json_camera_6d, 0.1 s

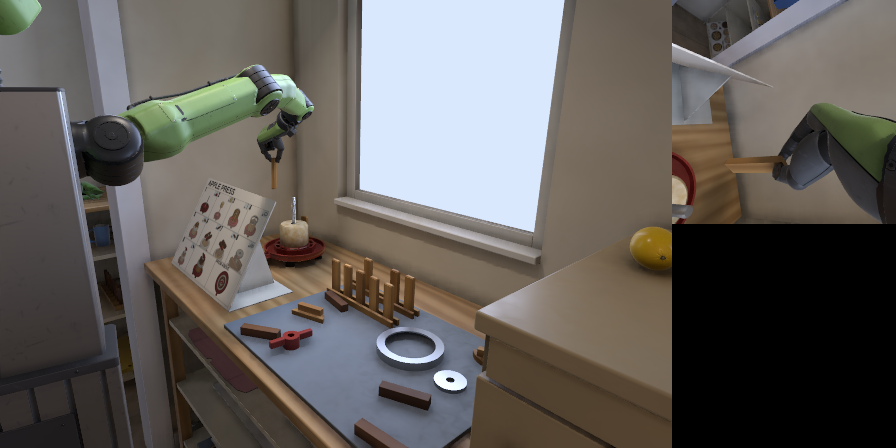R -200 -209 1412, 6 68 73, -97 -13 20, 0, tips 15 35 124, 16 55 125, 7 45 63, -10 43 55. Camera 529, 0 -96 -28
{"arm": {"position": [-0.200, -0.209, 1.412], "rotation": [-0.232, 0.720, -0.654, -0.971, -0.131, 0.200], "gripper": 0.000, "thumb": [0.015, 0.035, 0.124], "index": [0.016, 0.055, 0.125], "middle": [0.007, 0.045, 0.063], "ring": [-0.010, 0.043, 0.055]}}

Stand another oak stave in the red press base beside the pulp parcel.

{"arm": {"position": [-0.200, -0.187, 1.418], "rotation": [-0.231, 0.720, -0.654, -0.971, -0.132, 0.198], "gripper": 0.000, "thumb": [0.016, 0.046, 0.121], "index": [0.018, 0.044, 0.121], "middle": [0.007, 0.045, 0.063], "ring": [-0.010, 0.043, 0.056]}}
